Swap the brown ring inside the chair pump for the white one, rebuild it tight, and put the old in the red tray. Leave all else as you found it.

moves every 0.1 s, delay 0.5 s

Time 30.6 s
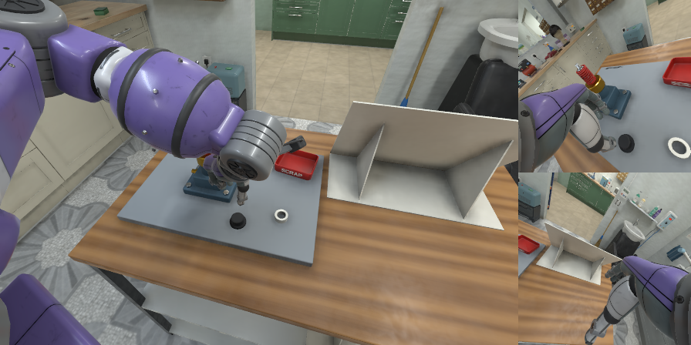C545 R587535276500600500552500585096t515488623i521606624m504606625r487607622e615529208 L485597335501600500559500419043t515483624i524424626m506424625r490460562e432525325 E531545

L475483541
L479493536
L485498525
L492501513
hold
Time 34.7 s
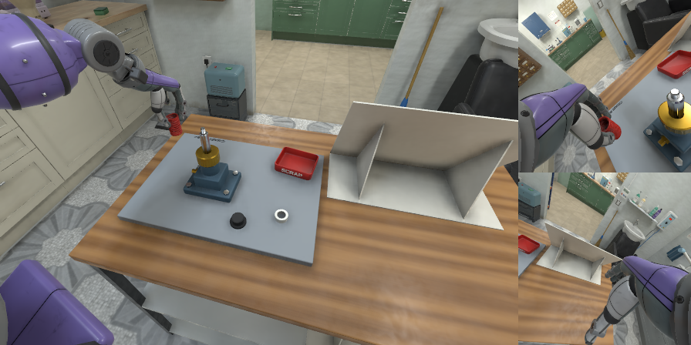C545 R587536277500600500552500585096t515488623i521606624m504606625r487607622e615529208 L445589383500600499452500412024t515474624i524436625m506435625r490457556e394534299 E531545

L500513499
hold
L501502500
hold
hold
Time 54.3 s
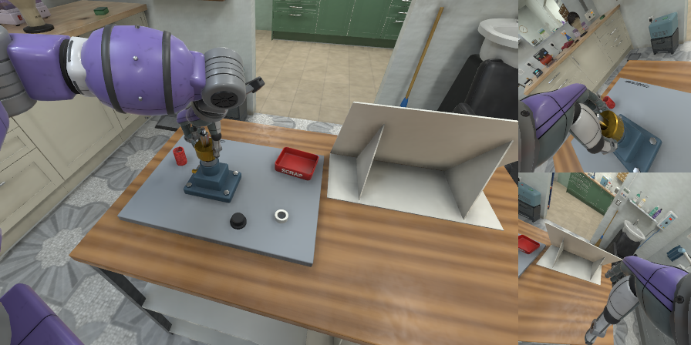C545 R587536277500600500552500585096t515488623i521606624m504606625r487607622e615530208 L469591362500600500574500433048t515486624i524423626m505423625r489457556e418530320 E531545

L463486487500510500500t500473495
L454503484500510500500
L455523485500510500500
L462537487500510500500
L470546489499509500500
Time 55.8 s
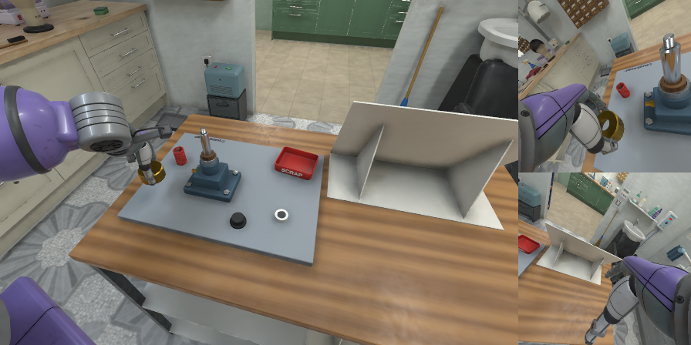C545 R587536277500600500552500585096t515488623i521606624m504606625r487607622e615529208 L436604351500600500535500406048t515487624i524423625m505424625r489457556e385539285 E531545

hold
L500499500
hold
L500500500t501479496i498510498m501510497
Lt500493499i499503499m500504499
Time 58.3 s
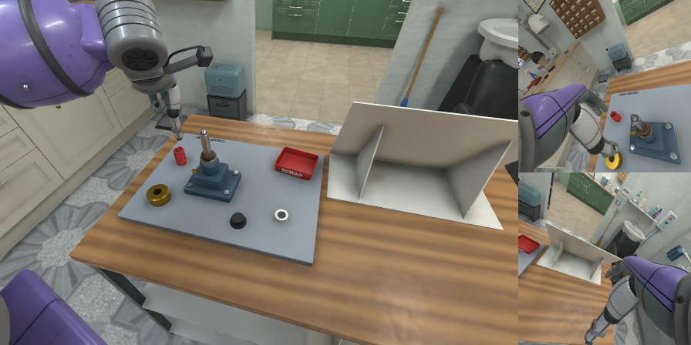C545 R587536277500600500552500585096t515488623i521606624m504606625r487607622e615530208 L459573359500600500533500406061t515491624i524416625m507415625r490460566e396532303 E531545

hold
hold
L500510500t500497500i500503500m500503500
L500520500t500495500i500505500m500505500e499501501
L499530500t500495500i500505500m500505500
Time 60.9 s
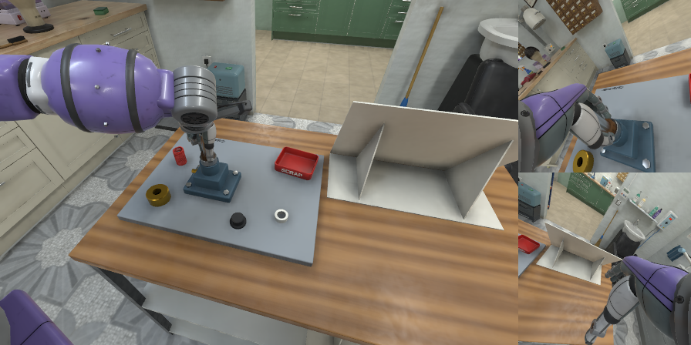C545 R587536277500600500552500585096t515488623i521606624m504606625r487607622e615529208 L469596362500600500536500407026t515474624i524435625m506432626r490460563e408534314 E531545

L504465501500513500500r500499498e495492496
L511469504500513500500t500492498e501491501
L527479509500513500500e514489513
L542492514500513500500e527490522
L551502516500513500500e535491526
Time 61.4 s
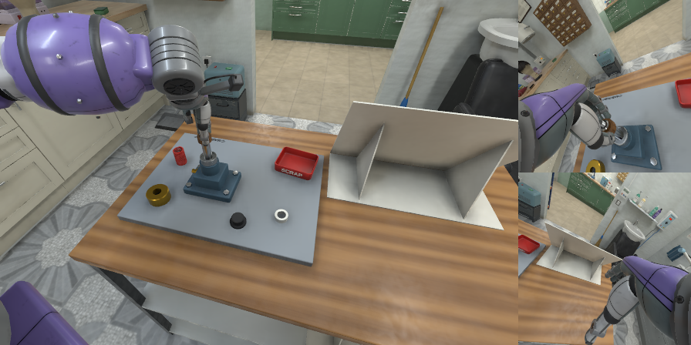C545 R587536277500600500552500585096t515488623i521606624m504606625r487607622e615529208 L469581362500600500519500402025t515475624i524435625m506434625r490459558e403531310 E531545

L553508517500513500500e537494525
L550516516500513499500t500490498i499505498m500505498r500499499e536497521
L548525515500513499500t500489497i499506498
L543532513501513499500t501488497m500506498
L539538512501513499500
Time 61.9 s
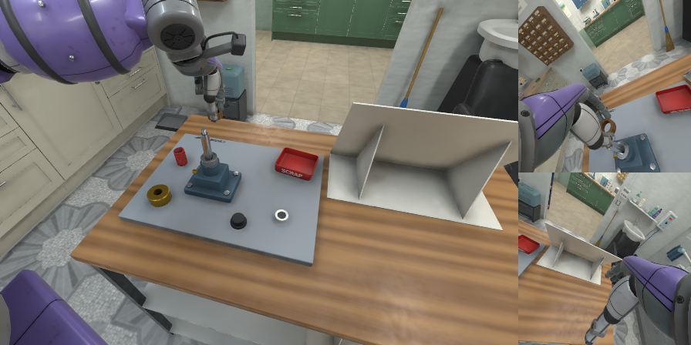C545 R587536277500600500552500585096t515488623i521606624m504606625r487607622e615530208 L479569366500600500496500400026t515475624i524435625m506434626r490458556e408527313 E531545

L537541512501512499500
L537543512500512500500
L536541512501512500500e534515509
L535539511501512499500
L526530509501509499500
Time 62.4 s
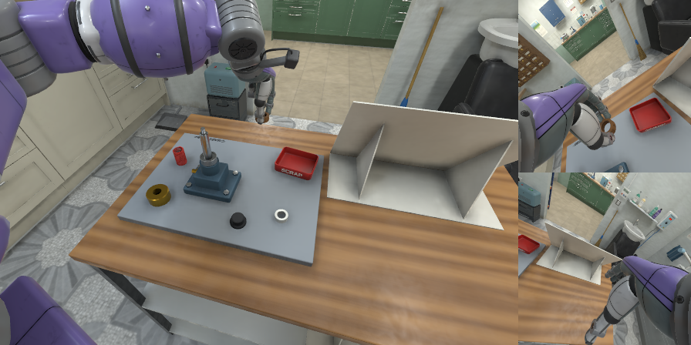C545 R587536277500600500552500585096t515488623i521606624m504606625r487607622e615529208 L505578373499600499473499404025t515475624i524435625m506434625r490457555e427526324 E531545

L518522506500506499500
L509511503
Lt500490498i499505499m500505498
Lt500492499i499504500m500504499
Li499504499
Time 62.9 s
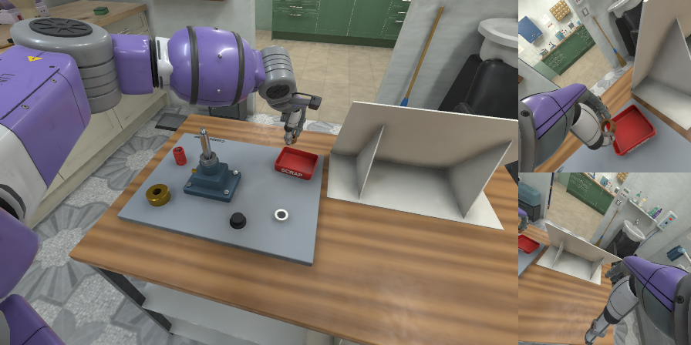C545 R587536277500600500552500585096t515488623i521606624m504606625r487607622e615529208 L523598379499600500453499412025t515475624i524435625m506434625r490457555e443534329 E531545

L500502500
L499509500
L499518500
L499527500
L499531500
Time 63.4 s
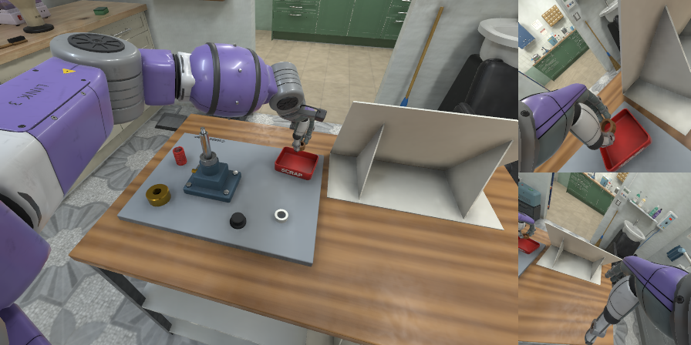C545 R587536277500600500552500585096t515488623i521606624m504606625r487607622e615529208 L528604381500600500448500414026t515475624i523435625m506434625r490457555e449538329 E531545

L499527500e506511499
L500520500
L501513500
L500510499
L499504500
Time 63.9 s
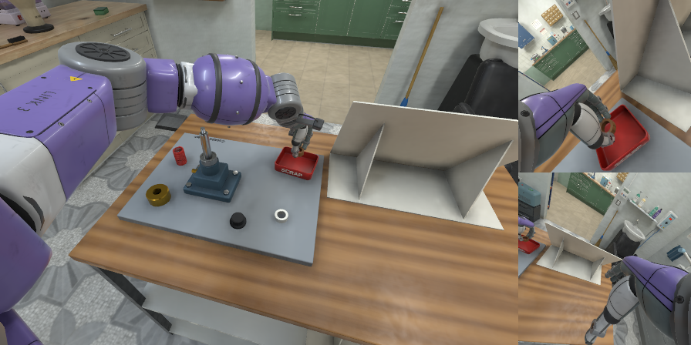C545 R587536277500600500552500585096t515488623i521606624m504606625r487607622e615529208 L528611381500600500448500414026t515475624i523435625m506434626r490457555e449541329 E531545

hold
L500501501
hold
hold
hold
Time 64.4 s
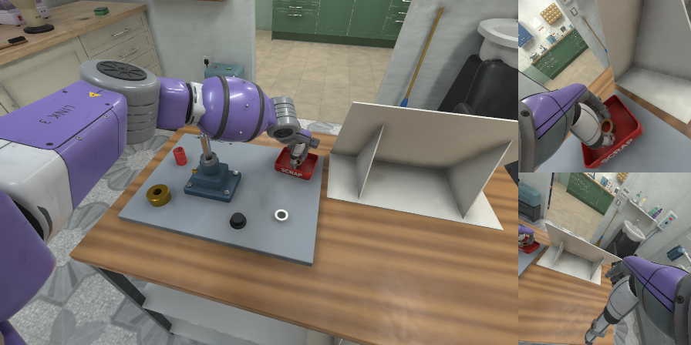C545 R587536277500600500552500585096t515488623i521606624m504606625r487607622e615530208 L528621381500600500448500414026t515475624i523435625m506434626r490457555e452546329 E531545

Lt500493498i500503499m500502499
Lt500498500i500501500m500501500
Lt500501500i500499500m500499500
L500499500500501500500t500501500i500498500
L500491500t500501500i500498500m500498500
L500480499500500500500t500502500i500497500m500497500
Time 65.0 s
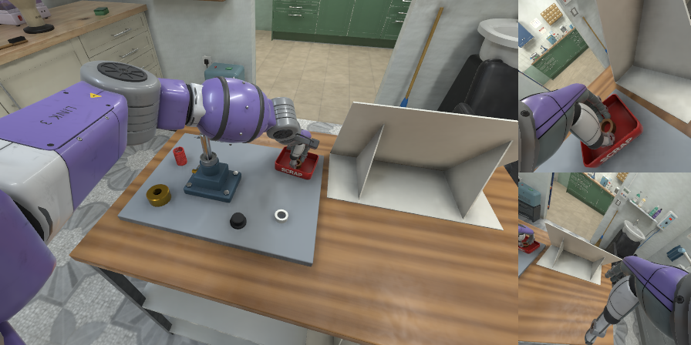C545 R587536277500600500552500585096t515488623i521606624m504606625r487607622e615530208 L528621381500600500448500414026t515475624i523435625m506434626r490457555e452546329 E531545

L499467497500498500500t500504500i500495500m500494500r500501502
L497461490t500502500i500495500r500501505e486478501
L492467476500498500500r500501505
L487483461500498501500r500501505
L485494452500497501500i500499500r500501505
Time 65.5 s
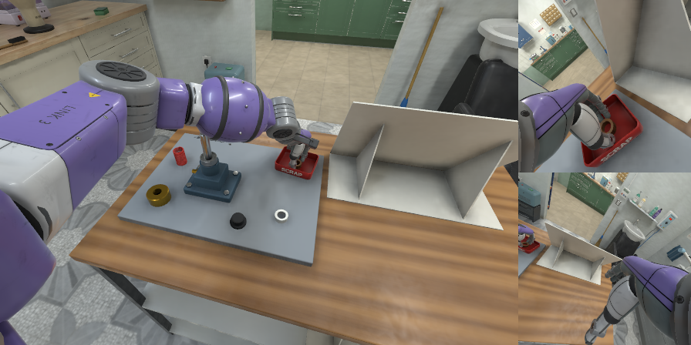C545 R587536277500600500552500585096t515488623i521606624m504606625r487607622e615530208 L528620380500600500448500415029t515477625i524434625m506433626r490457555e451545329 E531545

L485499451499498500500r500501505e476498495
L484502450499498500500r500501503e479498495
L484503449499498500500
L485503451499498500500
L486503455499498501500
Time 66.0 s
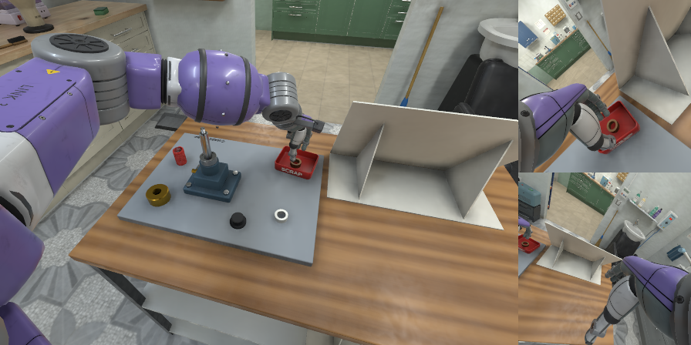C545 R587536277500600500552500585096t515488623i521606624m504606625r487607622e615529208 L525605371500600501450501413038t514480625i524428625m506427626r490458561e442537328 E531545

L489502464
L492502475
L496502487
hold
L500500500500500500500
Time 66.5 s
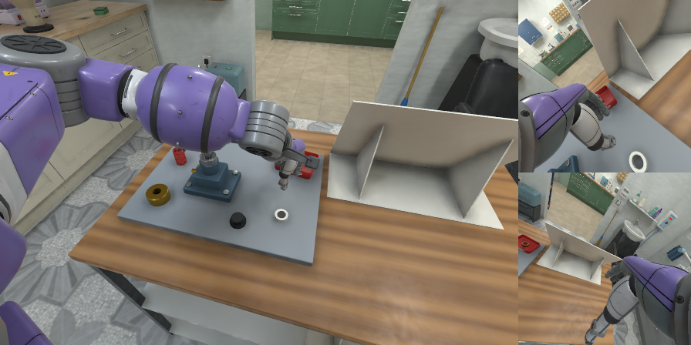C545 R587536277500600500552500585096t515488623i521606624m504606625r487607622e615529208 L517605346501600501454501411038t514480625i524427625m506427626r490460566e431537326 E531545

hold
hold
L501510500t501502499i500497500m500498499e503501501
L501521501t501502499m500497499
L501529500t500502500m500498500
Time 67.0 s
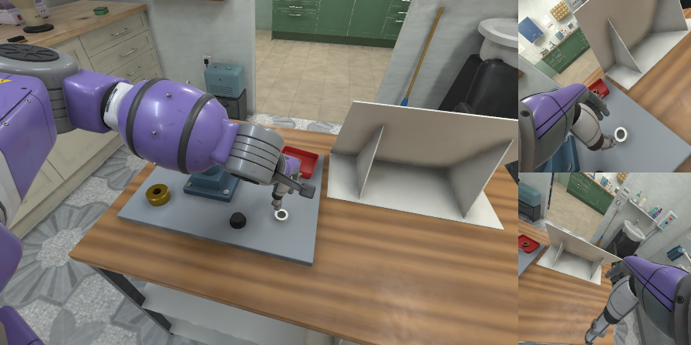C545 R587536277500600500552500585096t515488623i521606624m504606625r487607622e615529208 L513605335500600500455500411038t514480625i524427625m506427626r490460566e429539325 E531545

L501531500
L500528500
L500522500
L500513500
L500505500
hold
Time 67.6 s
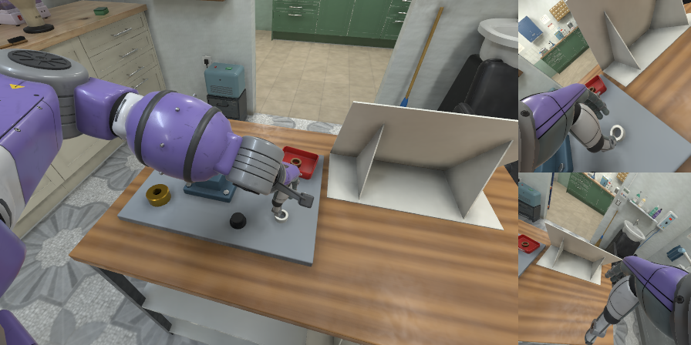C545 R587536277500600500552500585096t515488623i521606624m504606625r487607622e615529208 L513613335500600500455500411042t515482624i524424625m506424625r490460566e430542325 E531545

hold
Lt500494500i500504500m500505500
hold
Lt500495500i500504500m500505500
Lt500496500i500504500m500505500
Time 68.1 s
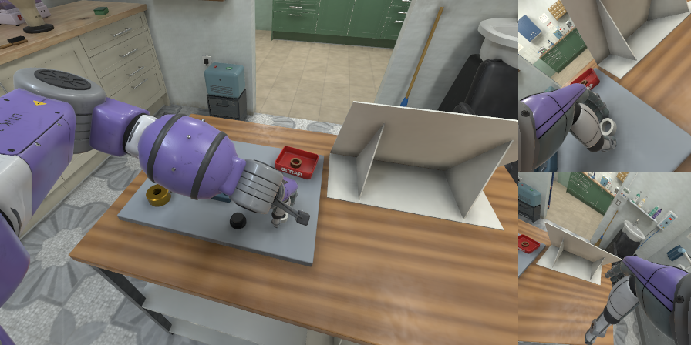C545 R587536277500600500552500585096t515488623i521606624m504606625r487607622e615529208 L513622335500600500455500411043t515482624i524424625m506424626r490460566e432547325 E531545

Lt500496500i500504500m500505500
Lt500496500i500504500m500506500
Lt500501500i500504500m500501500
Lt500501500i500504500
Lt500496499i500501500m500503499
Lt501489498i500501499m500506498r500500499
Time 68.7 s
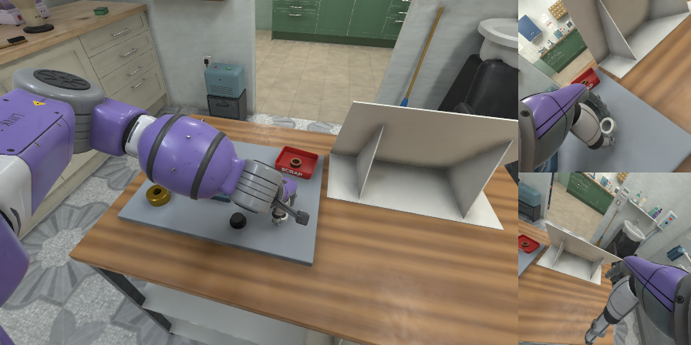C545 R587536277500600500552500585096t515488623i521606624m504606625r487607622e615529208 L513622335500600500455500411032t515476624i524429625m506430626r490460566e432547325 E531545

Lt501489498r500500497
Lt501489498i499503499
L500495500t500489497i499504499m500506498r500500497e501494501
L500485500i499505499r500500497
L499472501
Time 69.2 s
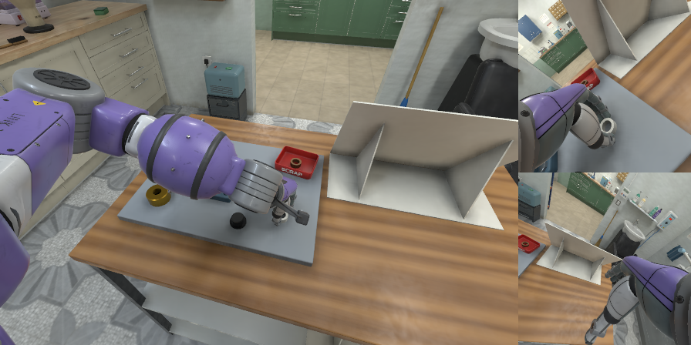C545 R587536277500600500552500585096t515488623i521606624m504606625r487607622e615529208 L513622335500600500455500411028t515476625i524434625m506433626r490460566e432547325 E531545

L496460502m500507497r500500497
L490453506t500488497
L483452511r500499497e474476491
L477455514t501486497i499505499m500508498e472476488
L474457516t501485497i499506499r500499498
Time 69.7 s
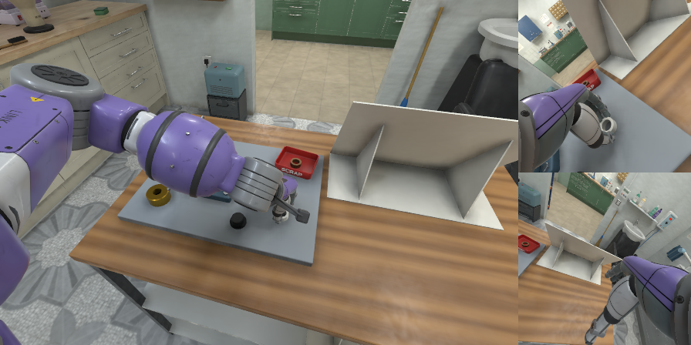C545 R587536277500600500552500585096t515488623i521606624m504606625r487607622e615529208 L513620335500600500455500411025t515473624i524433625m506434626r490460562e432545325 E531545

L472457516m500508497r500499499
L472456517
L471460518r500499499
L468461520
L463468522
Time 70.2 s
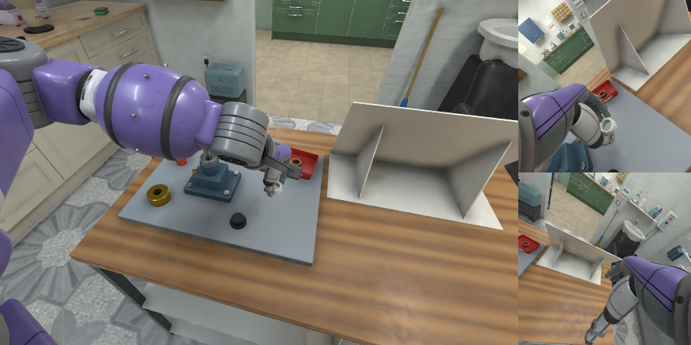C545 R587536277500600500552500585096t515488623i521606624m504606625r487607622e615530208 L507597339500600501455501411025t515474624i523433625m506434625r490459557e421534322 E531545

L460479524
L457488526
L456495527
L464504521
L479511513
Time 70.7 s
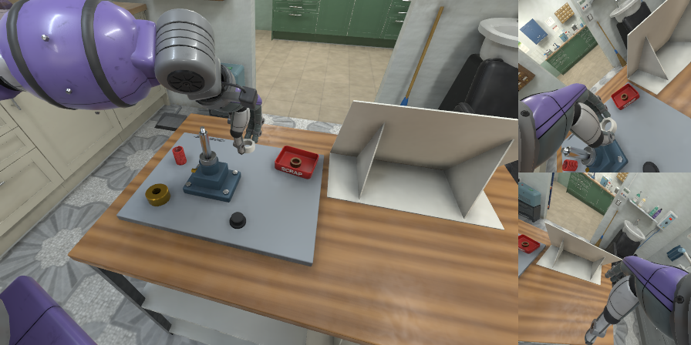C545 R587535276500600500552500585096t515488623i521606624m504606625r487607622e615529208 L492575348500600500455500411025t515473625i523433625m506434626r490457556e406529312 E531545

L490512506
L497508502
hold
L500500500
hold
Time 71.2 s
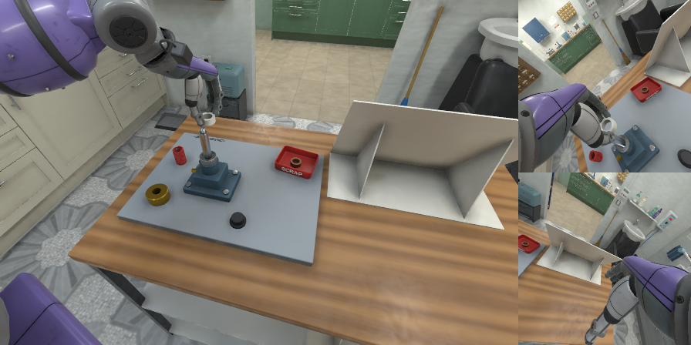C545 R587535276500600500552500585096t515488623i521606624m504606625r487607622e615529208 L472570360500600500455500411025t515473625i523433625m506434626r490457556e395532302 E531545

L500503500
L499509500
L499513500
L499513500
L500514500
L500517499
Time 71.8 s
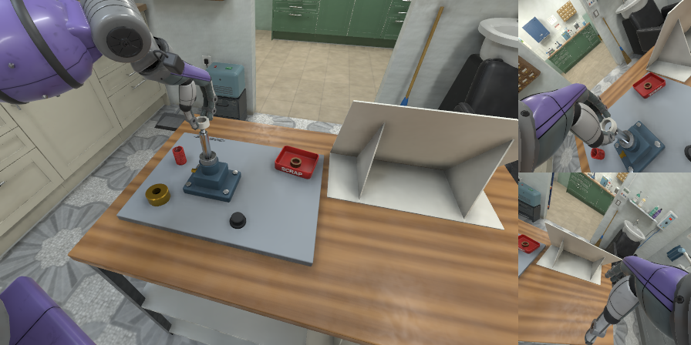C545 R587535276500600500552500585096t515488623i521606624m504606625r487607622e615529208 L469573362500600500455500411025t515473625i523433625m506434626r490457556e394532300 E531545

L500522499
L500527500
L500529500
L500527500
L500521500
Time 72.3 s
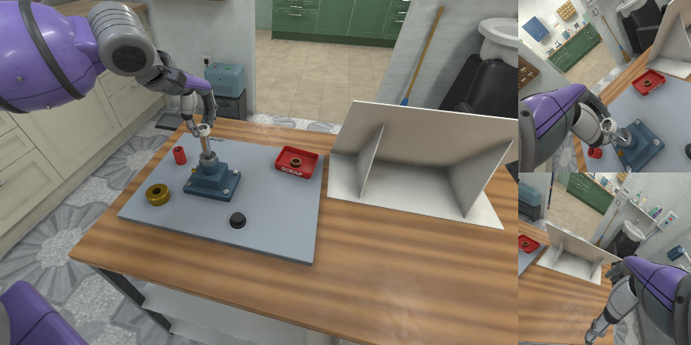C545 R587535276500600500552500585096t515488623i521606624m504606625r487607622e615529208 L469579362500600500455500411025t515473625i523433625m507434626r490457556e394533300 E531545

L500514500
L500507500
L500503500
hold
hold
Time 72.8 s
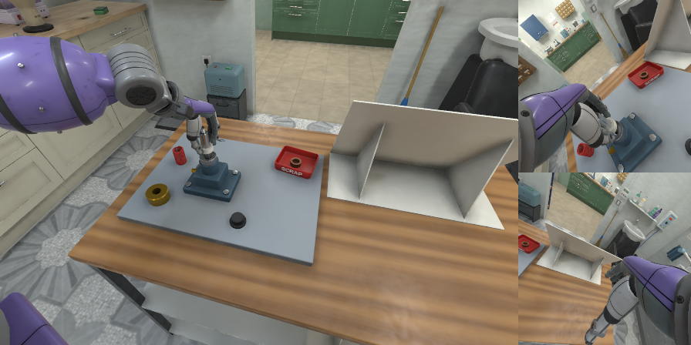C545 R587535276500600500552500585096t515488623i521606624m504606625r487607622e615529208 L469591362500600500455500411025t515473625i523433625m507434626r490457556e394535300 E531545

Lt500493498i500503499m500504499
L500500500500499500500t500499500i500499500m500500501
L500500500500500500500t500501500m500499500
L500499500t500501500i500498500m500498500
L500490500499498500500t500501500i500498500m500497500
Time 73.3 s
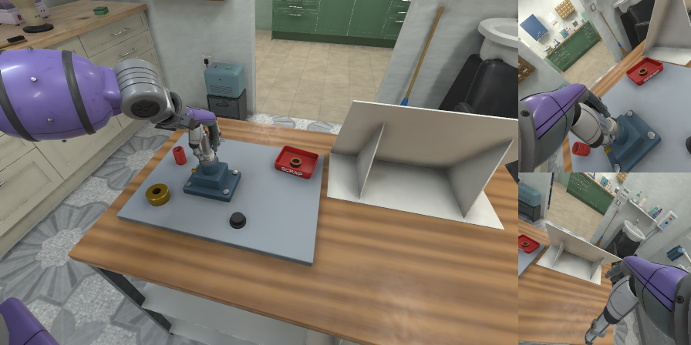C545 R587535276500600500552500585096t515488623i521606624m504606625r487607622e615529208 L469595362500600500455500411025t515473625i523433625m506434625r490457556e394535301 E531545

L500477500500494500500t500502500i500497500m500497500
L500460500500489500500t500508499i500492500m500492499r500501504
L499449500500486500500t500512499i500487500m500488499r500502506
L493449497500484500500t500515500i500484500m500484500r500502508
L483456494500483500500t500512500m500487500
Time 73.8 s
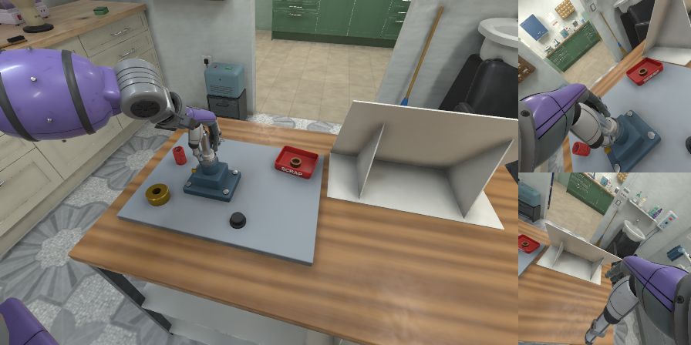C545 R587535276500600500552500585096t515488623i521606624m504606625r487607622e615529208 L469595362500600500455500411029t515476625i523432625m506433626r490457556e394535301 E531545

L466475489500482500500m500493500r500500504
L454497485499483501500r500500502
Re499500500 L453520485499482501500e479511467
Re499500500 L461536487500483500500e484512471
L471546490500484500500
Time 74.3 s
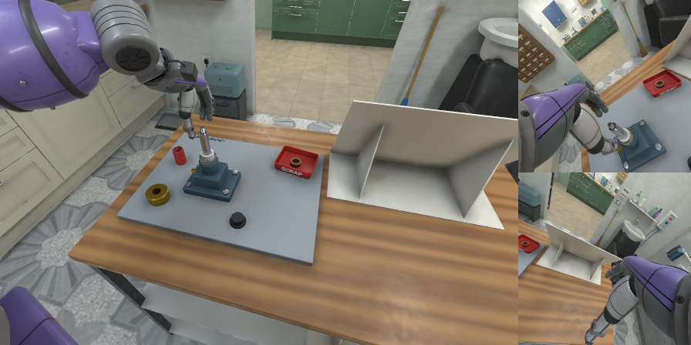C545 R587535276500600500552500585096t515488623i521606624m504606625r487607622e615529208 L467574361500600500476501403059t515490624i524415625m507416625r490460563e395533301 E531545

L475551491500484500500
L476553492499484501500
L478548493500485500500
L483538494500488500500
L488527496500492500500
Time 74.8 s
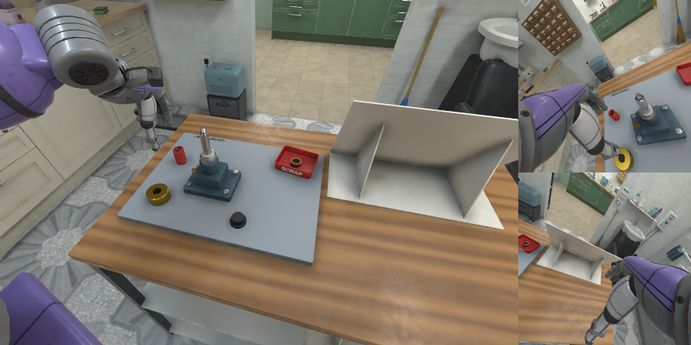C545 R587536277500600500552500585096t515488623i521606624m504606625r487607622e615530209 L447580355500600500507500400068t515495624i524412625m507412625r490460566e386537289 E531545

L494514498500496500500
hold
hold
hold
L501509500t500499500i500501500m500501500
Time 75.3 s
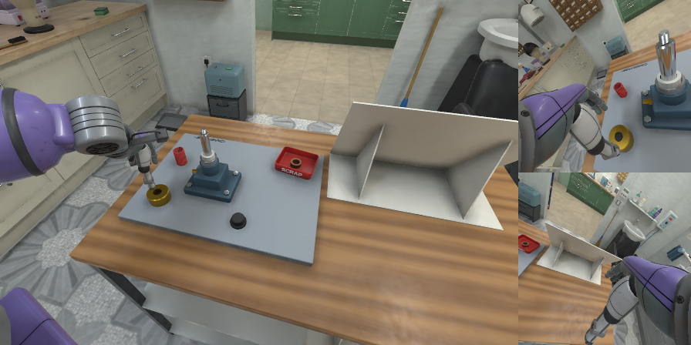C545 R587536277500600500552500585096t515488623i521606624m504606625r487607622e615530209 L436603351500600500531500405068t515495624i524412625m507412625r490460566e384538284 E531545

L501519500
L501527500e506503510
L501528500t500499500e507504511
L501526500
L500521500
L500513499
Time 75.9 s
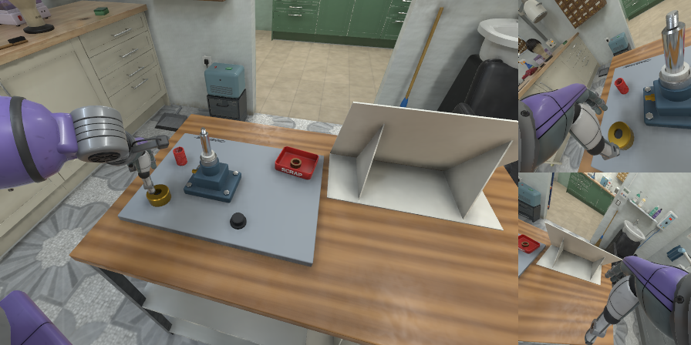C545 R587536277500600500552500585096t515488623i521606624m504606625r487607622e615530209 L435607351500600500533500406068t515495624i524412625m507412625r490460566e384538284 E531545

hold
hold
hold
Lt500494500i500505500m500505500
hold
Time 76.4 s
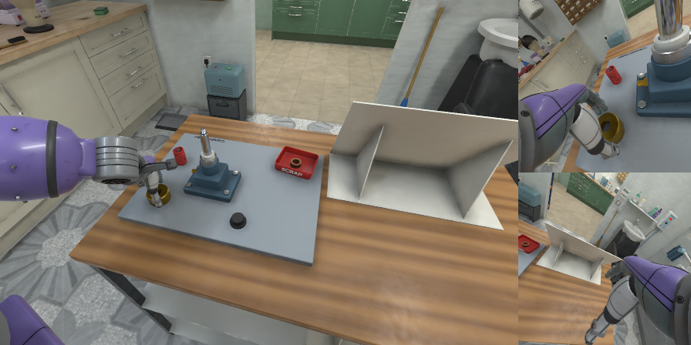C545 R587536277500600500552500585096t515488623i521606624m504606625r487607622e615530209 L435620351500600500533500406066t515494624i524413625m507413625r490460566e387538290 E531545

Lt500495500i500505500m500505500
Lt500496500i500505500m500505500
Lt500496500i500505500m500505500
Lt500496500i500505500m500505500
Li500502500m500502500
Lt501486498i499506499m500506498r500500498
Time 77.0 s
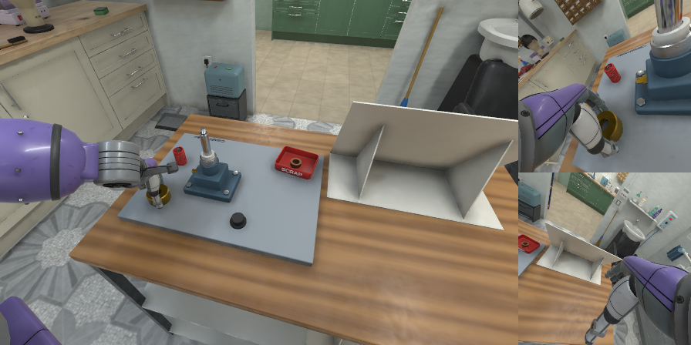C545 R587536277500600500552500585096t515488623i521606624m504606625r487607622e615530209 L435621351500600500533500406060t515491624i524416625m507415625r490460566e387538290 E531545

Lt501476496i499510498m499511497r500500497
Lt501474495i499512498m499512497r500500497
L500494500t502473495i499514498m500514497r500500497
L500485500m500514497r500500497
L501471501500498500500r500500497
L503457501500495500500r500500497
L507449502500490500500
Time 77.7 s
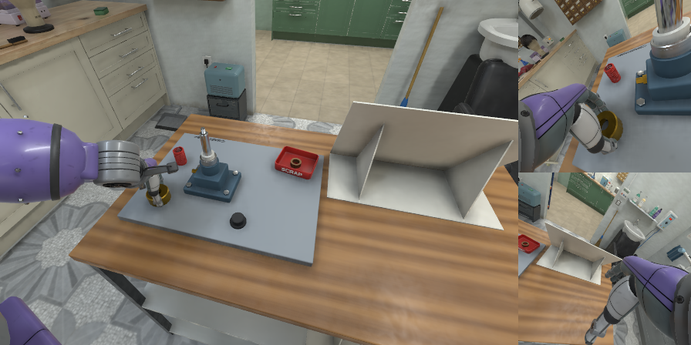C545 R587536277500600500552500585096t515488623i521606624m504606625r487607622e615530209 L435621351500600500533500406049t515485624i523422625m506421625r490460564e387538290 E531545

L513447504500482500500r500499498
L517447507500475500500
L520447508500471501500
L521449507499470501500t501473494r500499499
L523449507500469501500e536481544
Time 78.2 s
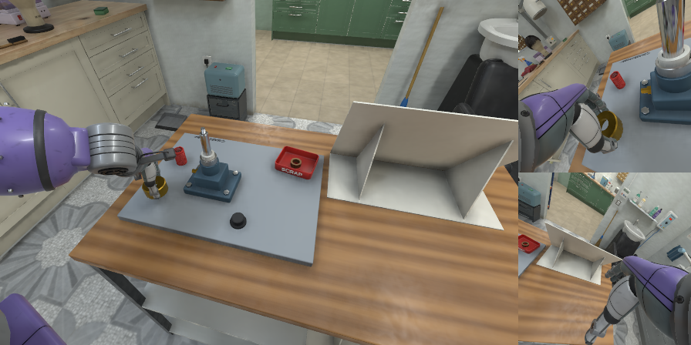C545 R587536277500600500552500585096t515488623i521606624m504606625r487607622e615530209 L436610351500600500536500407048t515485624i524422625m506421625r490460559e386538287 E531545

Re500499500 L526457508499470500500e540472540
L530467510500472500500r499499499e545461535
L530477511500474501500e546456528
L535484513500474501500e552462526
L541492515500473501500e559475526
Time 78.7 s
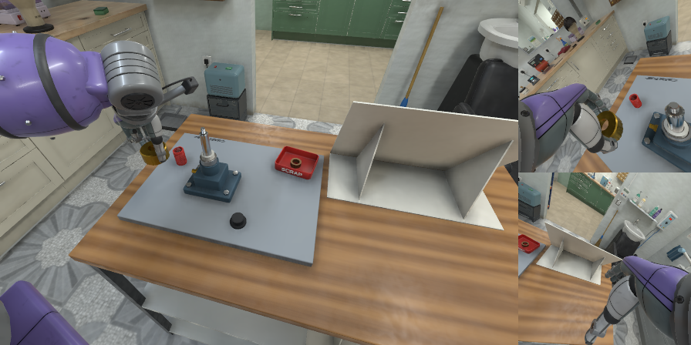C545 R587536277500600500552500585096t515488623i521606624m504606625r487607622e615530209 L444584354500600500571500430048t515485624i524422625m506421625r490458557e395534301 E531545

L537502512500478500500e551488521
L523511508500487500500e531498512
L509511503
L501505500
hold
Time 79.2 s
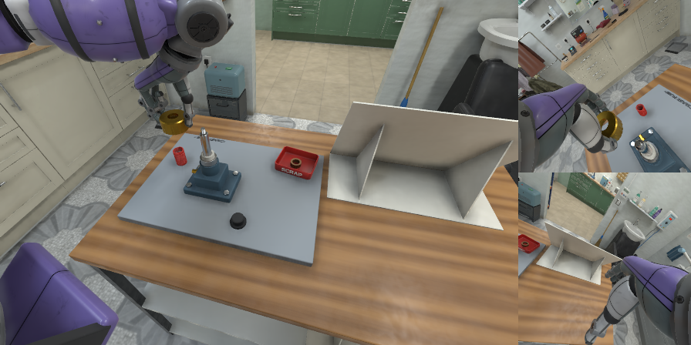C545 R587536277500600500552500585096t515488623i521606624m504606625r487607622e615530209 L459569359500600500596500472048t515485624i524422625m506421625r489457556e417516317 E531545

hold
L500506501
L500514501
L500519501
L500517500
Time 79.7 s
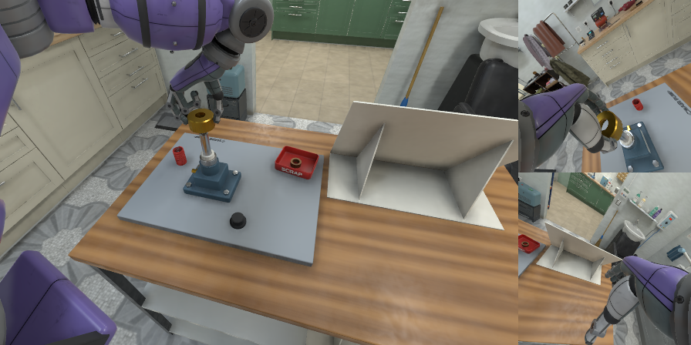C545 R587536277500600500552500585096t515488623i521606624m504606625r487607622e615530209 L469572362500600500600500493048t515485624i524422625m506421625r489457556e432514323 E531545

L500514500
L500511500
L500510500
L500511500
L500517500
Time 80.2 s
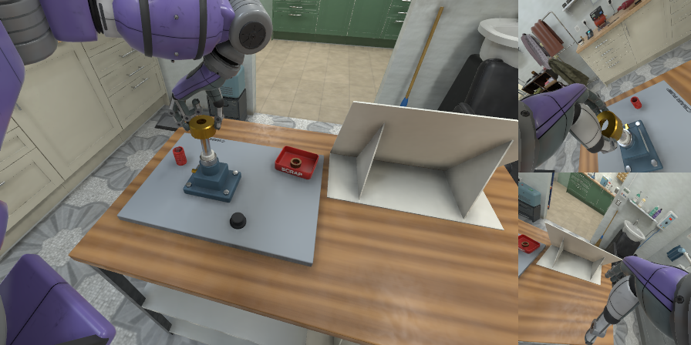C545 R587536277500600500552500585096t515488623i521606624m504606625r487607622e615530209 L469577362500600500600500493048t515485624i524422625m506421625r489457556e432516324 E531545

L500523500t503473494e504508503
L500523500e505506503
L500519500
L500513500
L500509500
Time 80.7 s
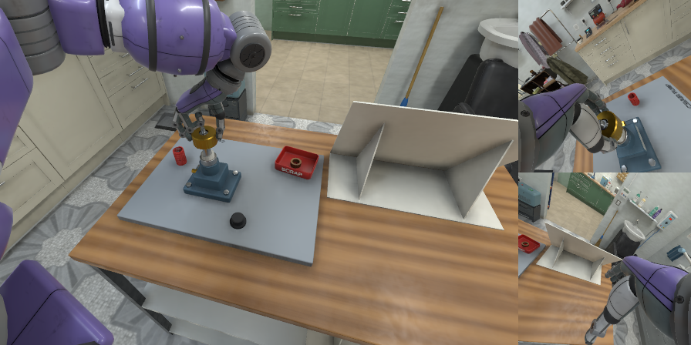C545 R587536277500600500552500585096t515488623i521606624m504606625r487607622e615530209 L469584363500600500600500493048t515485624i524422625m506421625r489457556e432519325 E531545

L500503500501505500500
L501500500501513500500
L500500500500524500500
L500500500500534500500
L500501500500545499500
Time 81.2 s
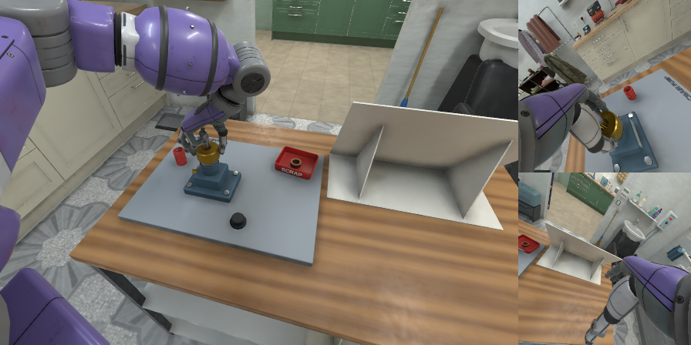C545 R587536277500600500552500585096t515488623i521606624m504606625r487607622e615530209 L469595363500600500600500493048t515485624i524422625m506421625r489457556e434523326 E531545

L500501500500553499500
L500501500500558500500e451515477
L500501500500554500500
L500500500500534500500
L500500500500514500500
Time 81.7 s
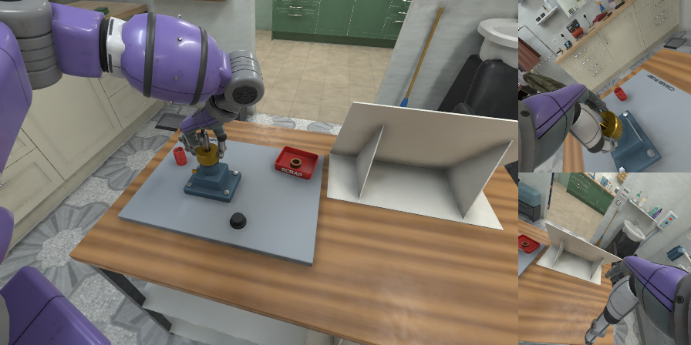C545 R587536277500600500552500585096t515488623i521606624m504606625r487607622e615530208 L469596362500600500593500462048t516485624i524422625m506421625r489457556e429523324 E531545

hold
hold
L499498504t500480496i499510498m500510497
L498496507t500493499i500504499m500504499
L491495508500497500500t500499500i500499500m500499500
